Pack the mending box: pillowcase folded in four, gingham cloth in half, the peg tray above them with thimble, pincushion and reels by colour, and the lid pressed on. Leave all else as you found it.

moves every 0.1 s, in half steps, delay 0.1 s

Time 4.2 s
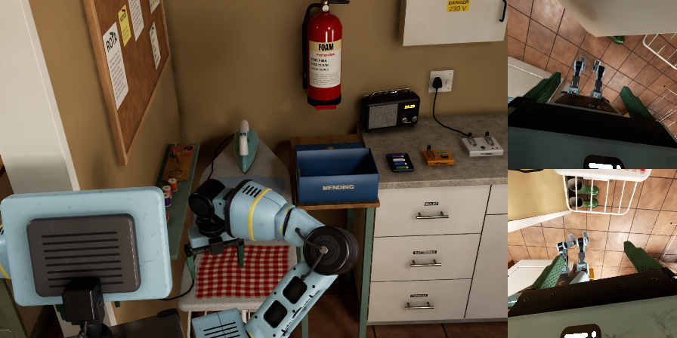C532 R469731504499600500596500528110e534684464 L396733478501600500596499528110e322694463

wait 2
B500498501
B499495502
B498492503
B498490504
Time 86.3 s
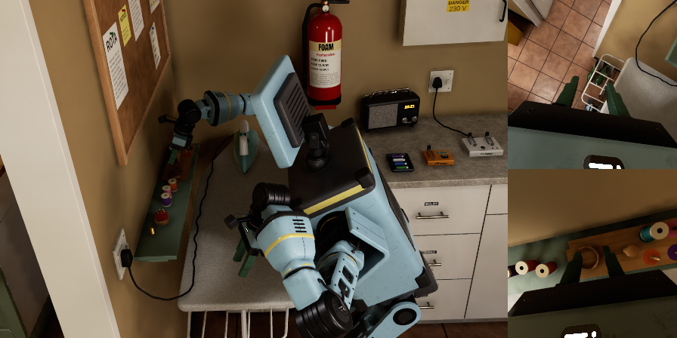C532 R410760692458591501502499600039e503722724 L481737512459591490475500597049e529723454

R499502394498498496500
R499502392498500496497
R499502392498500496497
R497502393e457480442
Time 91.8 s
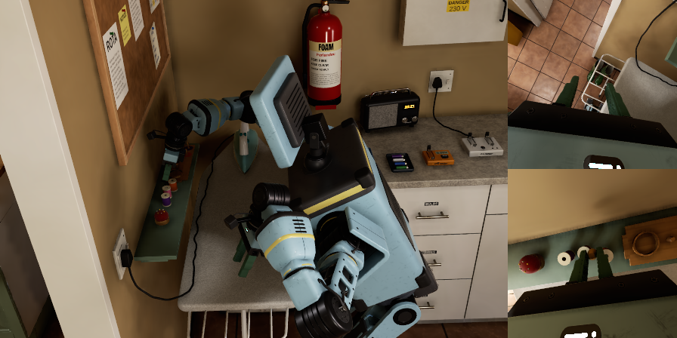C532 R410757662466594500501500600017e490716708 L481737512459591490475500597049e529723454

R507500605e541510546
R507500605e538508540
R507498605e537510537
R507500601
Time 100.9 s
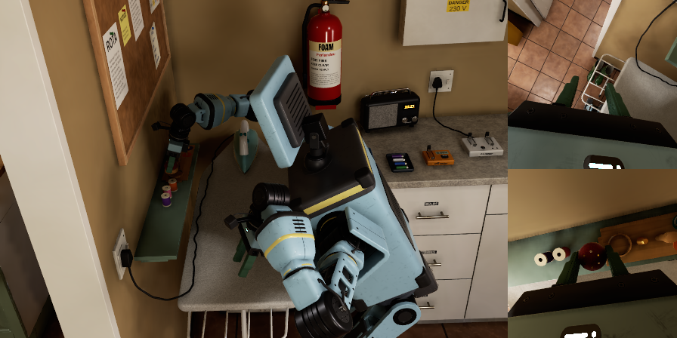C532 R412756676466594500501500600047e495718716 L481737512459591490475500597049e529723454

R501522554
R499536524
R500546506
R500542500
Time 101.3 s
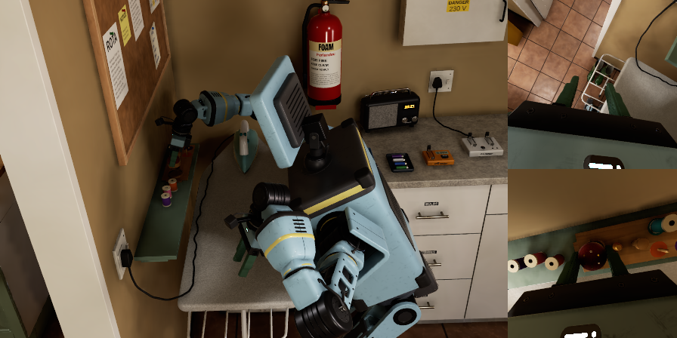C532 R412760689466594501501500600047e500722721 L481737512459591490475500597049e529723454

R500522500
hold
hold
hold
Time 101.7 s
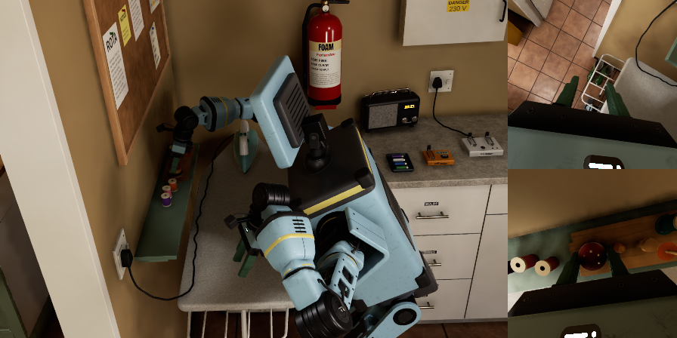C532 R412766690466594501501499600047e500724722 L481737512459591490475500597049e529723454

R500500500
R499504498
R497508499
R497510499
R500510500
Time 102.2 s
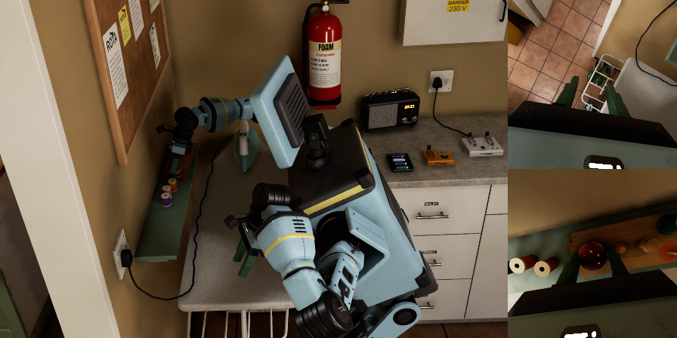C532 R412767689466594501501499600047e500725722 L481737512459591490475500597049e529723454

R502510499
R501512502
R500512500
R500512500
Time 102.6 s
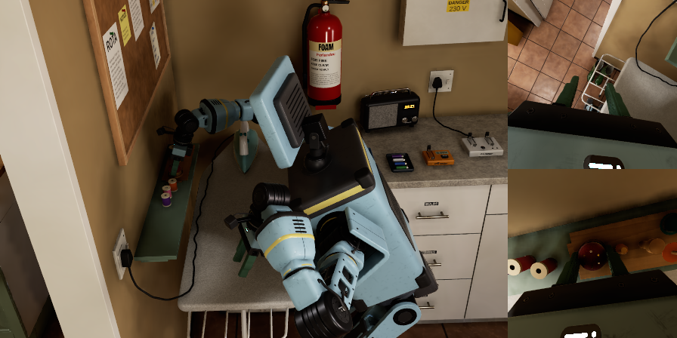C532 R412769689466594501501500600047e500726722 L481737512459591490475500597049e529723454

hold
R500500500
hold
hold
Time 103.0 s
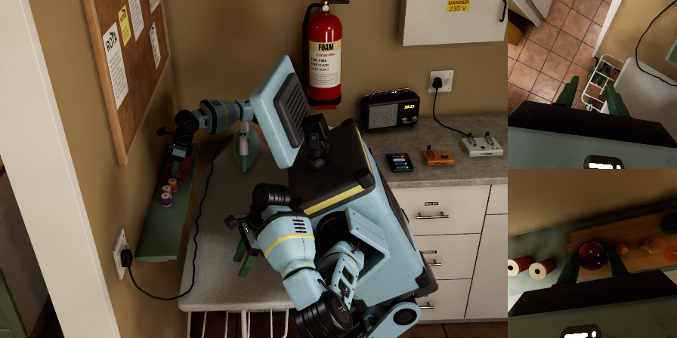C532 R412770689466594501501500600047e500726722 L481737512459591490475500597049e529723454

hold
hold
hold
R500500500500500500511
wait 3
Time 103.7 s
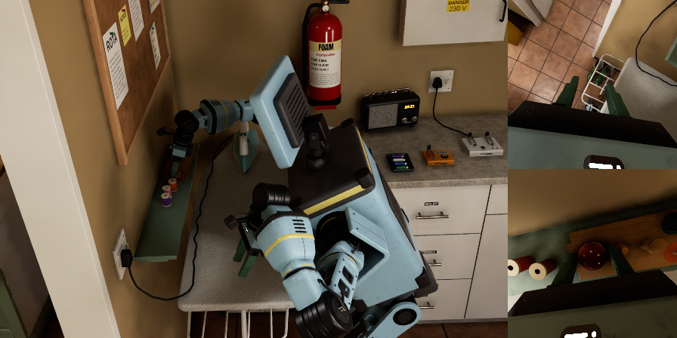C532 R412770689466594501501500600058e500726722 L481737512459591490475500597049e529723454

R500498500
R509474501
R521442498
R519442483500492500500
R509464464499480498496
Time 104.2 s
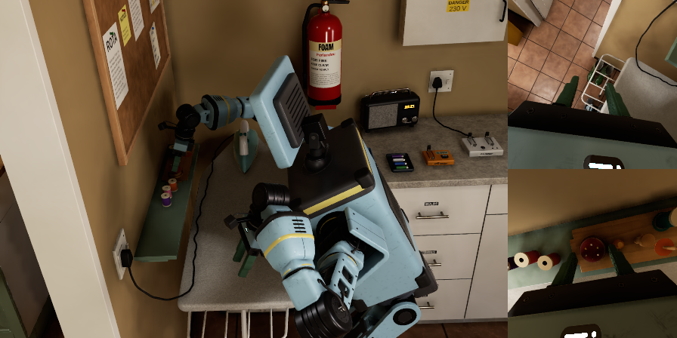C532 R414764689466594501501500600058e501724723 L481737512459591490475500597049e529723454

R498488449499472498500
R494500440500468500500
R493504436500466500500e478492479
R492504434500466500495
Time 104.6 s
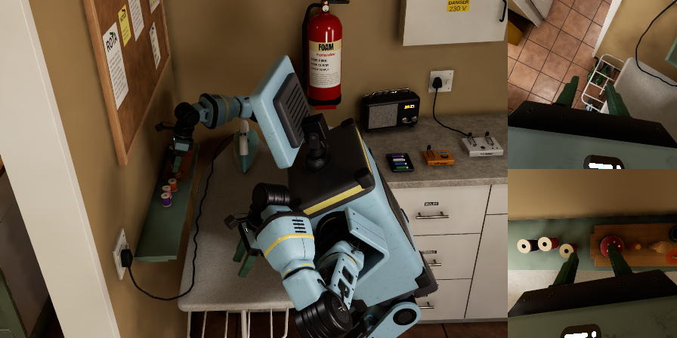C532 R415759677467594493479500598054e498723720 L481737512459591490475500597049e529723454

R493502436498466501500
R493504436497466499500
R492504438500466500500
R494504438500466500500
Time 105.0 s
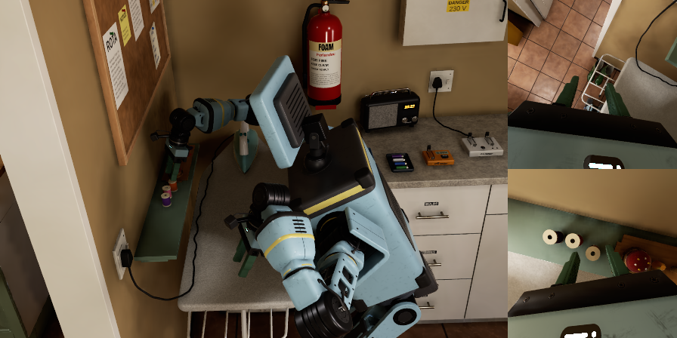C532 R413760664470594484455500589049e493722715 L481737512459591490475500597049e529723454

R497502456500478500500
R498500484500492500497
R500500500498498501497
R501500502
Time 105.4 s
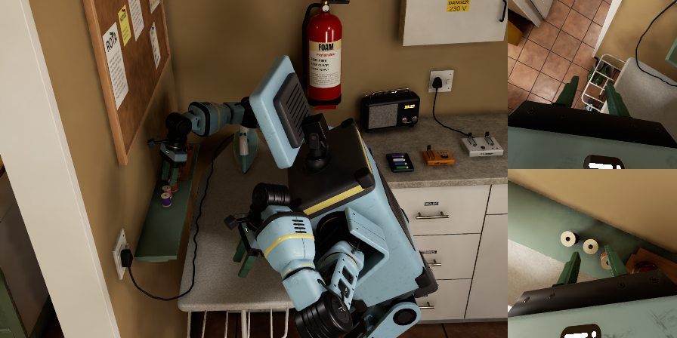C532 R412760656472594481443500582046e489723711 L481737512459591490475500597049e529723454

hold
hold
hold
hold
R498512494500500500493
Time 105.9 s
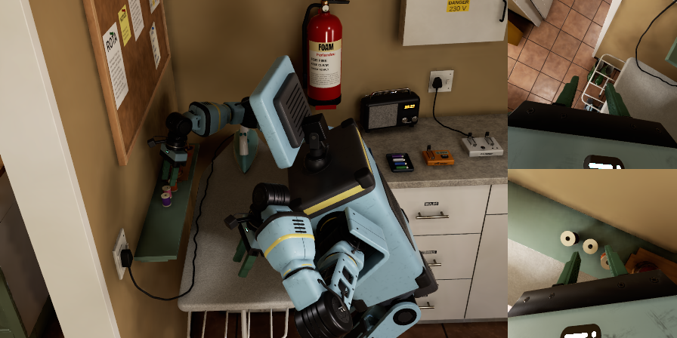C532 R412760656472594480443501582046e489723711 L481737512459591490475500597049e529723454

R493524488
R490534487e492506492
R490536491
R489538494
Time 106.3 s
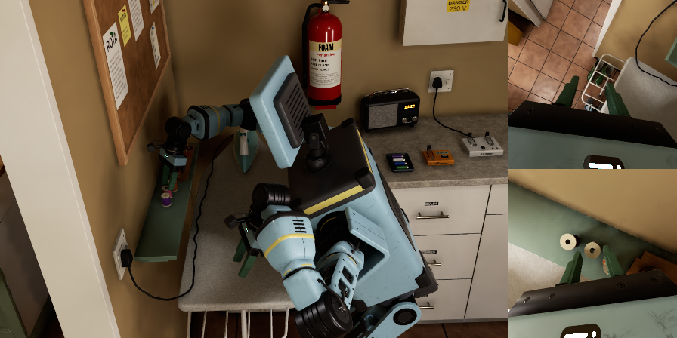C532 R411765654472594480443501582039e488724710 L481737512459591490475500597049e529723454

R489536494
R494524496
hold
R500500500
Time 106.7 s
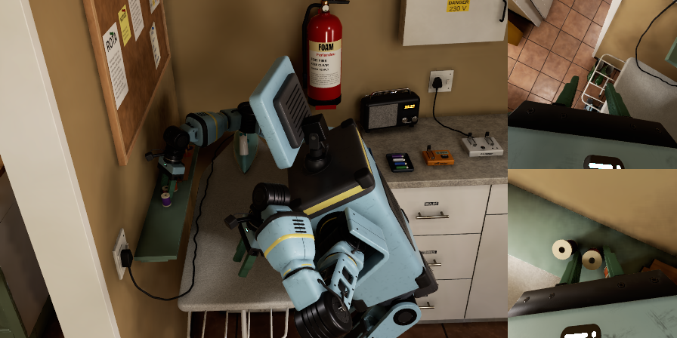C532 R409772653472594480443500582039e486727709 L481737512459591490475500597049e529723454

hold
R500500500500500500461
hold
R500500500
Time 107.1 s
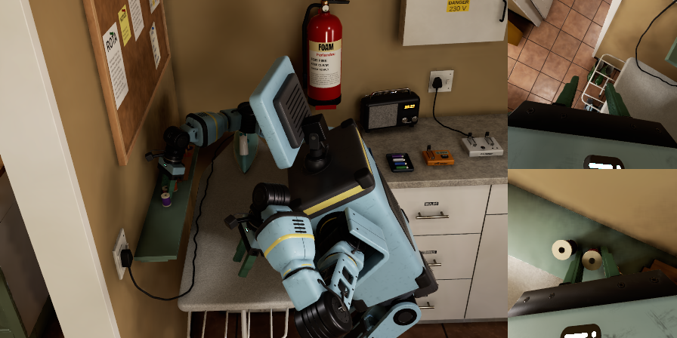C532 R409772653472594480443500582031e486727709 L481737512459591490475500597049e529723454

hold
R500494500
R504464498
R508430503500502500500
R510426518502504499500
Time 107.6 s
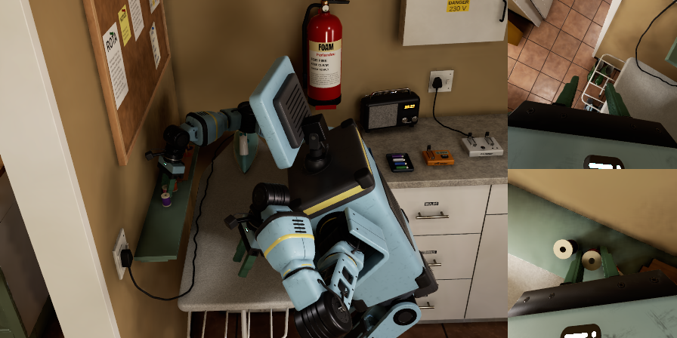C532 R409769653472594480443500582029e487726709 L481737512459591490475500597049e529723454

R506444541502508499500e515472509
R499470572500514500500e526486526
R495490597500520500500e532500536
R491502610500522500500e532506536
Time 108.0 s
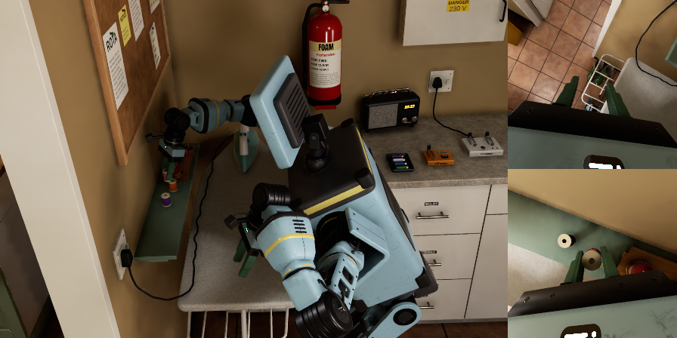C532 R411756661471594482448500586029e490721711 L481737512459591490475500597049e529723454

R491500610500522500500
R493498609500522500500
R493500609500524500500
R493500609502524499500
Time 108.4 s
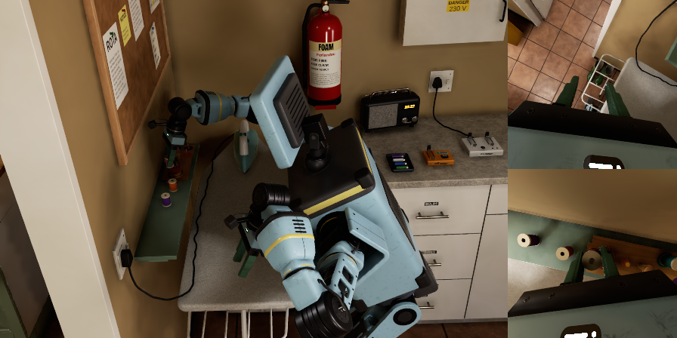C532 R409757685469594487463501593029e496723718 L481737512459591490475500597049e529723454

R493500609502522499500e519498514
R493500609500522500500
R493498609501522502500
R493502609503522501500
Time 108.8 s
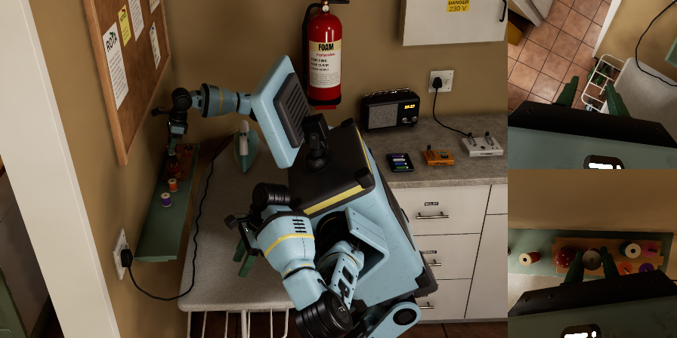C532 R408756709467594492479501598029e500723722 L481737512459591490475500597049e529723454

R493500609502522499500
R495504602500522500500
R494510591501520502500
R495526556503512501500
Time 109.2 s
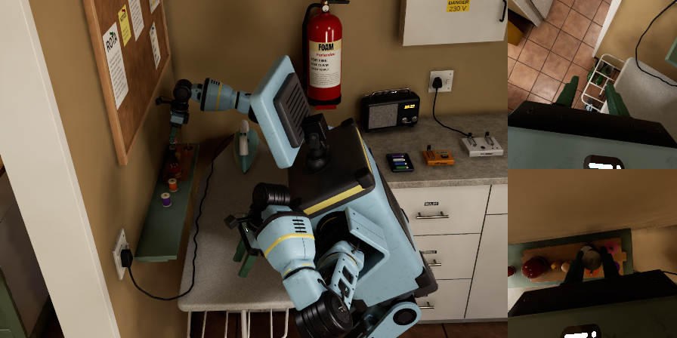C532 R407757729467594497493501600029e498725721 L481737512459591490475500597049e529723454

R498536520e502510504
R500528504e505508507
Re503502503
hold
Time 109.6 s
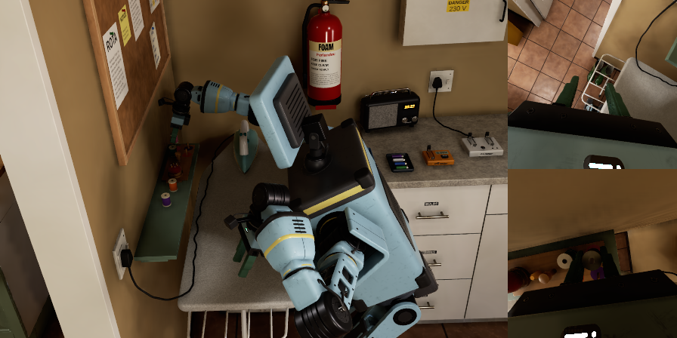C532 R406763740466594501501500600029e498727721 L481737512459591490475500597049e529723454

hold
R499502498
R499506498
R500510500
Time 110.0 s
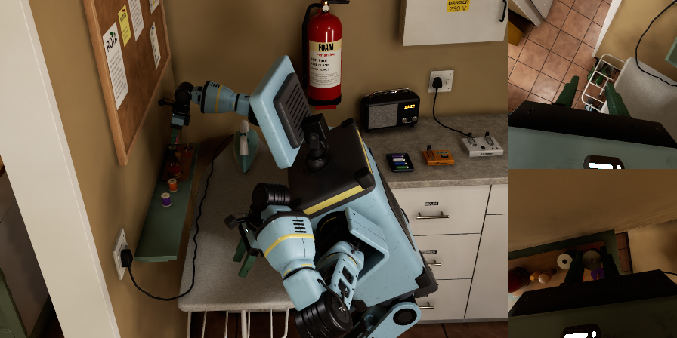C532 R406763739466594501501500600029e498727721 L481737512459591490475500597049e529723454

R500510500
R500510500
R500512500
R500512500
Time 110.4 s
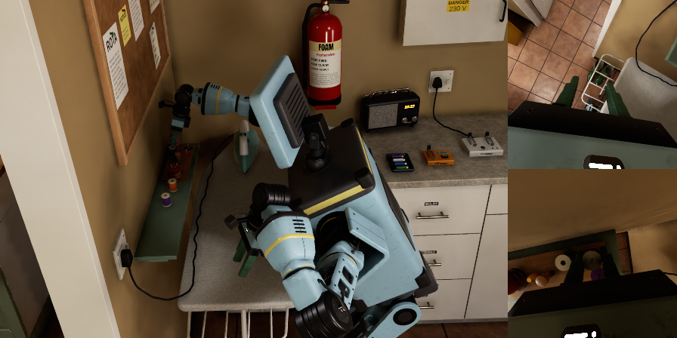C532 R406765739466594501501500600029e498728721 L481737512459591490475500597049e529723454

R500512500
R500512500
R500512500
R500510500
